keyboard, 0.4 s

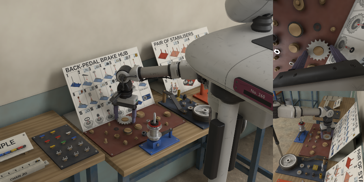R -48 928 1486, 0 100 0, -93 0 37, 75. Camera 948, 0 47 88, 100 -1 0

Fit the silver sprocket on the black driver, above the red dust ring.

> d5 r30 s7 x6
